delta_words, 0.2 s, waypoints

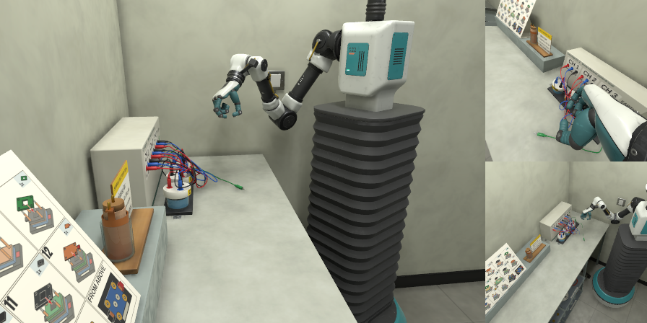R -45 260 1213, 20 93 -30, -83 0 -56, 13, tips 17 27 106, 17 67 108, 6 43 74, -10 41 66, -21 39 59. Base. Camera 512, 0 33 95, 100 0 0

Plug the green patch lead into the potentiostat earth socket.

R right 7 down 58 near 5 tipaway 1 ccw 7 open 1t500500500i500500500m500500500r500500500l499501500 B500500500
